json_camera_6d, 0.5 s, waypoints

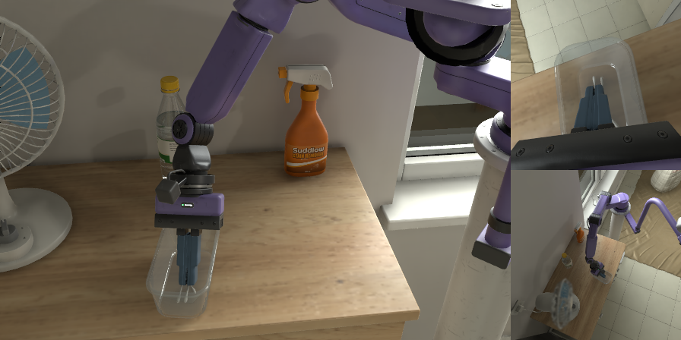R -100 157 814, -3 100 3, -100 -4 6, 1. Camera 624, 0 -82 -57
{"arm": {"position": [-0.100, 0.157, 0.814], "rotation": [-0.057, 0.031, -0.998, -0.998, -0.036, 0.055], "gripper": 0.001}}

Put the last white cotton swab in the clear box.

{"arm": {"position": [-0.100, 0.159, 0.816], "rotation": [-0.057, 0.032, -0.998, -0.998, -0.038, 0.055], "gripper": 0.013}}
